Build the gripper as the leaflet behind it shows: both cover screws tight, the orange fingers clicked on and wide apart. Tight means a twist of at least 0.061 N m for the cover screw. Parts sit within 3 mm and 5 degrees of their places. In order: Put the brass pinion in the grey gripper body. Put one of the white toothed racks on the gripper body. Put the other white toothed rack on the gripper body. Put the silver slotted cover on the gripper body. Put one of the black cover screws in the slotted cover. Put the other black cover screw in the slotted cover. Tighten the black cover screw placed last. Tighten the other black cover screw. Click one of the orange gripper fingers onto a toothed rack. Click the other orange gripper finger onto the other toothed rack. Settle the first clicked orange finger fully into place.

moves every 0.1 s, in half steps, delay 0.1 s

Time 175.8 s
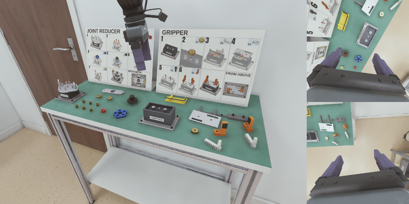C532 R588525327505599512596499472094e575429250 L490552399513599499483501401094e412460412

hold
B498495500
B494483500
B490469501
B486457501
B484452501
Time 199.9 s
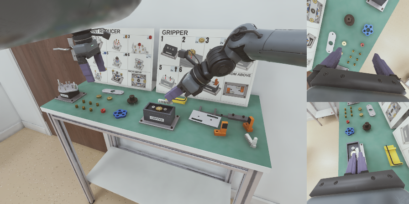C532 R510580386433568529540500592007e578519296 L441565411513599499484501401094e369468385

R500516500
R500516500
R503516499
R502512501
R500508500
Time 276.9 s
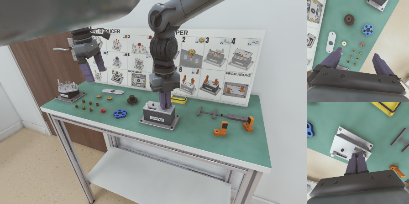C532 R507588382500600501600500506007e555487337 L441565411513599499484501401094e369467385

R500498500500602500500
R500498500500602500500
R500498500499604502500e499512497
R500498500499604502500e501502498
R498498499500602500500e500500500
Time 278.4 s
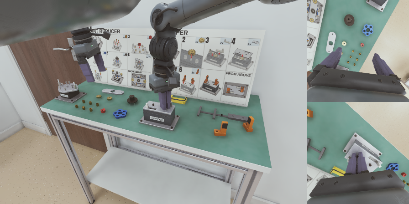C532 R507588382501600500405501469007e555492335 L441565411513599499484501401094e369467385

hold
hold
hold
R499498502502500501515
R499498502502502501507
hold
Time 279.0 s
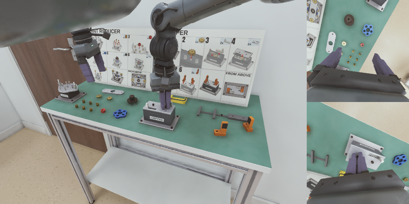C532 R507588382500600500401500485007e555492335 L441565411513599499484501401094e369467385

R499498502500500500500
hold
hold
hold
hold
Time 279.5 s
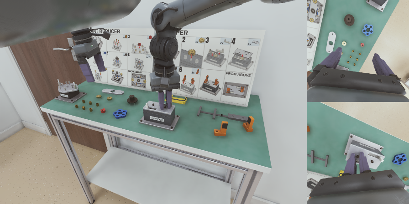C532 R507588382500600501401500486014e555492335 L441565411513599499484501401094e369467385

R501488498
R501466498e508470507
R502464501501476498500e506450513
R502482501501434498500e499454513
R499496497498406499500e493464512
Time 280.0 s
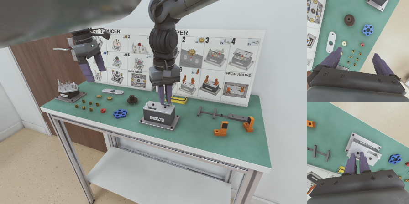C532 R507582382501600501404501471014e557486336 L441565411513599499484501401094e369467385

R498500499498398499500
R500500500500396500500
R500500500500396500500
R500500500498398499500
R500500500498398499500
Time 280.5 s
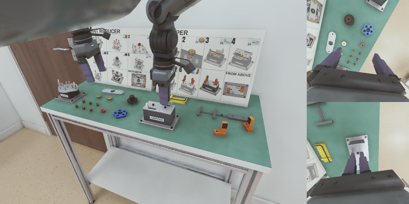C532 R507582382500600501472501404014e555477339 L441565411513599499484501401094e369467385

R500498500500398500500
R500498500500398500500
R500500500500396500500
R499500502500396500500e481464509
R500500500500398500500
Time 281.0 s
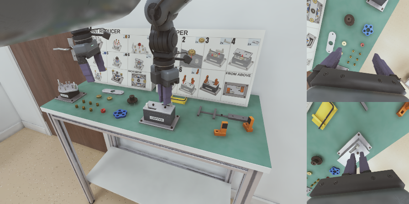C532 R507582382500600500565500424014e552470341 L441565411513599499484501401094e369467385

R501500498500398500500
R500498500500396500500e494486503
R500498500500396500500e503500499
R500500500500398500500e503502499
R500502500500398500500e500502500
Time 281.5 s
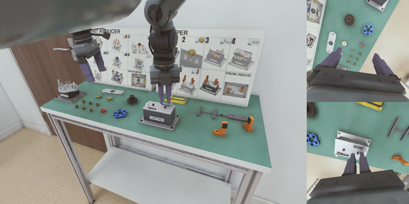C532 R507582382500600501599500514014e548464342 L441565411513599499484501401094e369467385

R501500503500398500500e502502501
R502500501500398500500e497498501 Le499500502
R499500497498396499500e496498502
R498500499501396498500e500502500 Le500504500
R499500502500398500500e502502501
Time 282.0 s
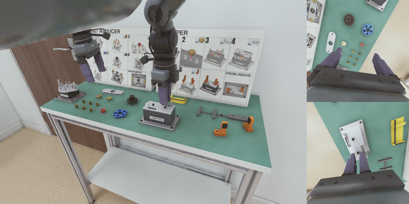C532 R507582382500600500542500591014e548464343 L441565410513599499483501401094e369467385

R501502498498398499500e499500502
R500500500500396500500e497496501
R499498502500396500500
R501500503500396500500e481478505
R500500500500398500500
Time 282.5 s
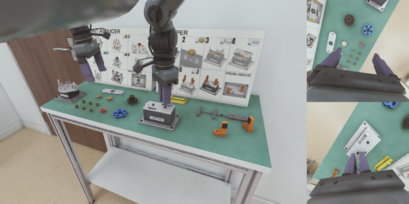C532 R507582382500600501439500579014e545461343 L441565411513599499484501401094e369468385

R501508498500422500500
R500524500500464500500
R500530500500490500500
R498524499
R500512500
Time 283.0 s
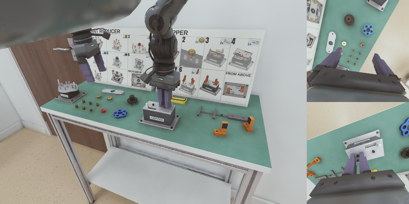C532 R507587382500600501414500552014e542462344 L440565411513599499484501401094e369468385

hold
hold
R500500500500502500486
hold
hold
hold
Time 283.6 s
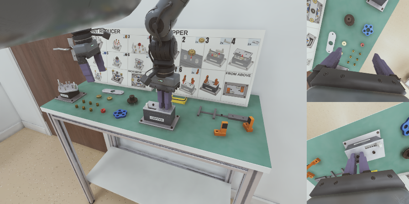C532 R507588382500600501415500553008e542463344 L441565411513599499484501401094e369468385

R500500500
hold
R500502500500506500500
R500502500500542500500
R500502500500582500500
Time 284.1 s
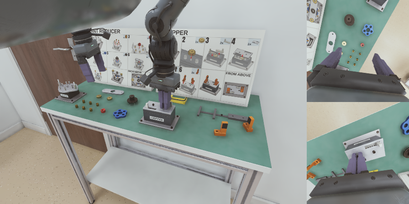C532 R507588382500600501419500558007e542463344 L441565411513599499484501401094e369468385

R500502500500598500500
R500502500500600500500
R500502500502600501500
R500502500501602503500
R500502500499602502500
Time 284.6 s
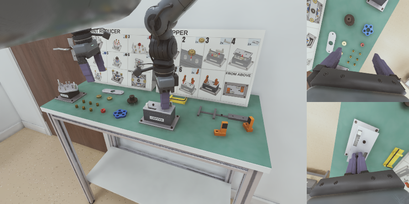C532 R507588382500600501508499600007e550473342 L441565411513599499484501401094e369468385

R500502500500600500500
R500502500500600500500
R500502500502602501500
R500500500502600501500
R500500500500600500500
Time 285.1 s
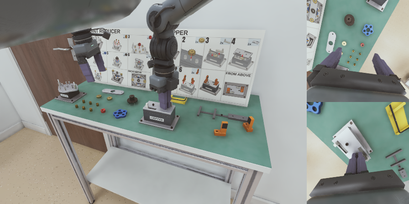C532 R507588382500600501582499557007e553480339 L441565411513599499484501401094e369468385

R500500500500600500500
R500500500500600500500
R500500500499600502500
R500500500501594503500
R500500500502558501500
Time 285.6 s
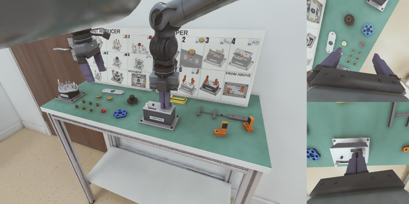C532 R507588382500600500594500466007e555489336 L441565411513599499484501401094e369468385

hold
hold
hold
R500500500500500500514
R500500500500500500508
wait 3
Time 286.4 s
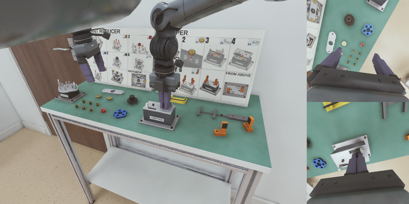C532 R507588382500600501587500451012e556491335 L441565411513599499484501401094e369468385

hold
R500496500
R498488499
R502486489
R503492472e519486495
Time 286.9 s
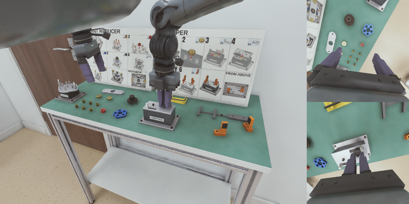C532 R507586381500600501587500451015e557490335 L440565411513599499484501401094e369468385

R505500452e527478493
R507504437e533486487
R509510442
R507518465
R505518487
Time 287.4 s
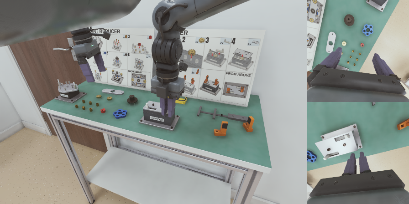C532 R509587369500600501587500451015e564488332 L441565410513599499484501401094e369468385

R505510503
R509502508
R510500506
R512500503
R512500500
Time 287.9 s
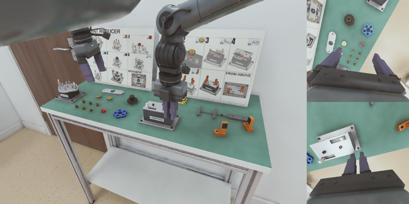C532 R511589369500600501587500451015e565489331 L441565411513599499484501401094e369468385

R511498497
R506494494
R496486500
R488480509
R484482530
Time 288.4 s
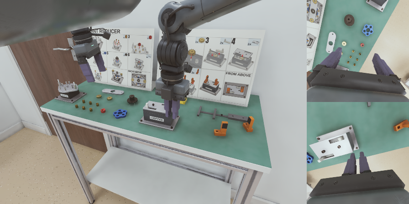C532 R511587368500600501587500451015e567488330 L441565411513599499484501401094e369468385

R482490554
R481496560
R484500551
R491504532
R497506512
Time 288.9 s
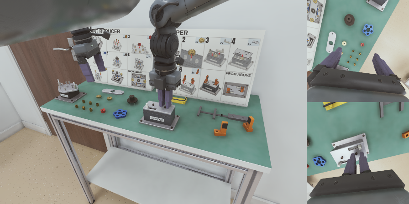C532 R507585382500600501587500451015e556487336 L440565411513599499484501401094e369468385

R501510503
R500514500
R500512500
hold
hold
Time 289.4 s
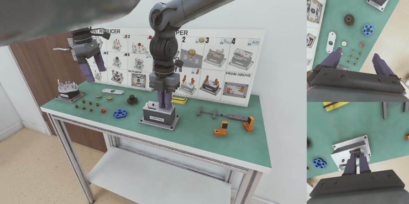C532 R507588382500600501587500451015e555488336 L441565411513599499484501401094e369468385

R501500498500500500486
hold
hold
hold
hold
R500500500
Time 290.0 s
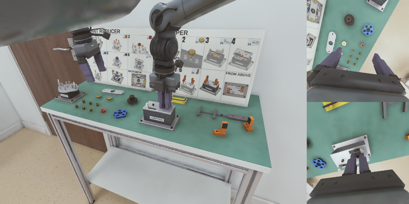C532 R507588382500600501587500451007e555488336 L441565411513599499484501401094e369468385

hold
hold
R500500500500542500500
R500500500500584500500
R500500500500596500500
R500500500499590502500e497506501
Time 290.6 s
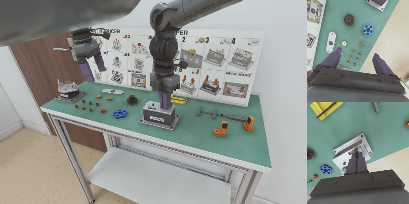C532 R507588382500600501560500420007e556492335 L441565411513599499484501401094e369468385

R500500500499556502500
hold
hold
hold
R500500500500540500500e498504499
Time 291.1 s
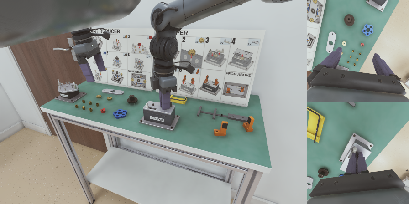C532 R507588382500600500530500405007e556492335 L441565411513599499484501401094e369468385

R500500500500580500500e499498502
R500500500500590500500
R500500500500590500500e500500500
R500500500500592500500e499494502
R500500500500586500500e498494503
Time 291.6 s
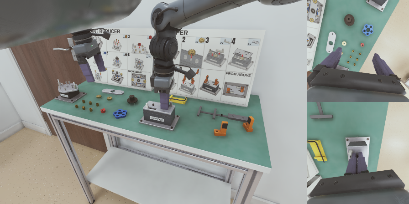C532 R507588382500600501466501406007e556492335 L441565411513599499484501401094e369468385

R500500500500554500500
hold
hold
hold
R500500500500500500514
R500500500500500500507
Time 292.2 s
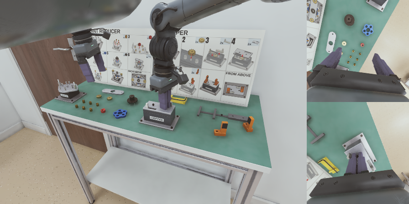C532 R507588382501600501431501428007e555492335 L441565411513599499484501401094e369468385

hold
hold
R502488501e502484504
R502466501e507464509
R502462501500476500500e508456510
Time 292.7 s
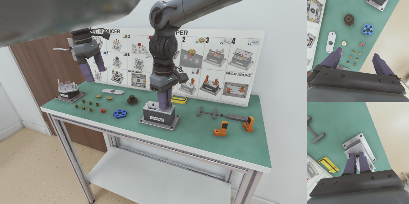C532 R507584382501600501431501428014e556488336 L441565411513599499484501401094e369468385

R500482500500432500500e501464510
R498496499500402500500e498470508
R498500499498394499500
R500500500498394499500
R500500500500394500500
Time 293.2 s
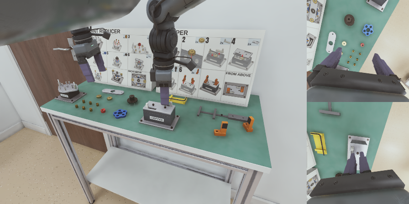C532 R507582382501600500500500400014e555480338 L441565411513599499484501401094e369468385

R500500500500394500500
R500500500500396500500
R500500500500394500500
R500500500500394500500
R500500500500394500500
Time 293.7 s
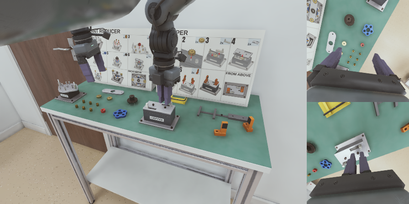C532 R507582382500600501585500448014e553473340 L441565411513599499484501401094e369468385

R500498500500394500500e479462511
R500498500500394500500
R500500500500394500500e484474507
R500502500500396500500e495494501
R500500500500396500500e502500501
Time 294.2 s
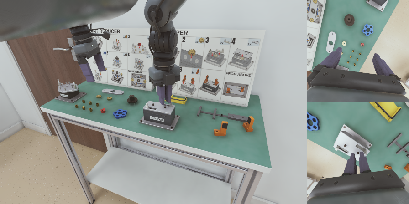C532 R507582382500600501584500555014e548464343 L441565411513599499484501401094e369468385

R500498500500394500500e503502499
R501498503501394498500e499498502
R500502500501394498500e499500502
R499500497498394499500e502504501
R500500500498394499500
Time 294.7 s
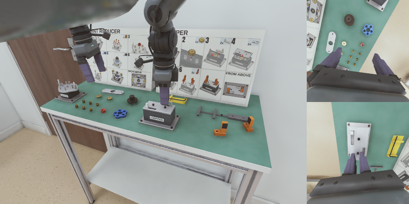C532 R507582382500600501507499600014e548464343 L441565411513599499484501401094e369468385

R500500500500394500500
R500500500500394500500
R500500500500394500500
R488500505500418500500
R469500514500462500500
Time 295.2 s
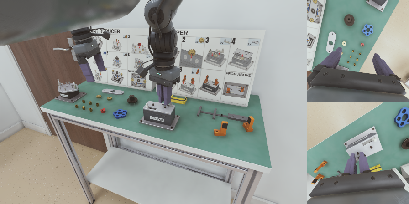C532 R506582382500600501420500560014e543458344 L441565411513599499484501401094e369468385

R455500522
R449500523
R462508517
R483524509
R499528502e496528502
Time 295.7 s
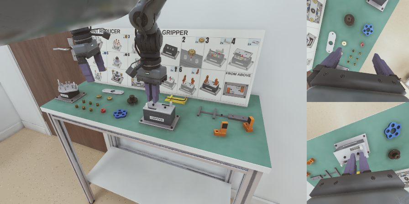C532 R496584387500600501415500552014e531462346 L440565411513599499484501401094e369468385

R503522499e504524500
R502512501500500500500e505518503
hold
hold
R499500502
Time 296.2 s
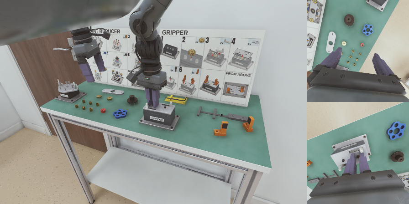C532 R496587387500600500415500552014e532466346 L441565411513599499484501401094e369468385

R498502499500500500486
hold
R500500500
hold
hold
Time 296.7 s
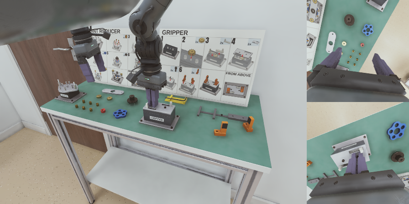C532 R496588387500600500415500552008e532466346 L441565411513599499484501401094e369468385

hold
hold
hold
R499498502500544500500
R499500502500588500500
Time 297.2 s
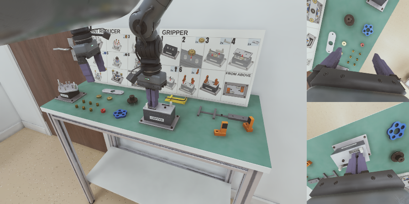C532 R496588387500600500417500556007e532466346 L441565411513599499484501401094e369468385

R499500502502602501500
R499500502502604501500e537548489
R499500502502604501500
R499500502502604501500
R499500502499602502500
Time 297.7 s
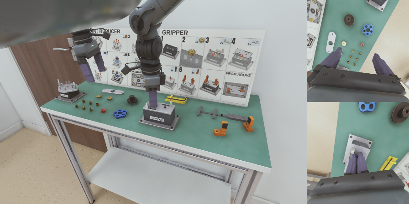C532 R496588387501600501502499600007e539476344 L441565411513599499484501401094e369468385

R499500502501602503500
R499500502502602501500
R499500502500602500500
R499500502500604500500e504524493
R499500502502604501500
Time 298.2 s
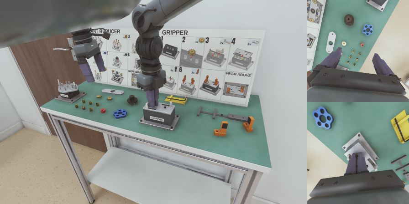C532 R496588387500600500585500553007e542485342 L441565411513599499484501401094e369468385

R499500502502602501500
R499500502500602500500
R499500502500602500500
R499500502502602501500e501516494
R499500502502604501500e500500500
